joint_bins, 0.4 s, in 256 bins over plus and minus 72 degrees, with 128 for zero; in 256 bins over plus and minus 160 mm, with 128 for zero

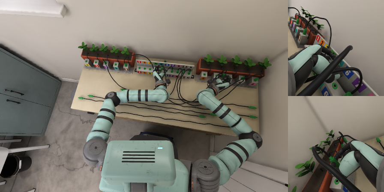R joints 52 61 -52 109 133 119 -44, 612 -355 117, 96 -8 -26, -8 -100 -2, 4, tips 14 25 91, 15 46 93, 6 38 53. L joints 72 23 -70 92 128 119 -47, 624 10 103, 90 -36 -26, -37 -93 2, 2, tips 14 -28 90, 17 -48 92, 6 -38 52. Torso joints 216. Base. Camera 195 -36 940, 25 15 -96, 18 -98 -10

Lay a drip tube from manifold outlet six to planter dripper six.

128 125 127 125 124 127 131 0 128 128 128 128 128 128 128 128 128 128 125 128 124 128 127 129 0 128 128 128 128 128 128 128 128 128 128 128 128 128
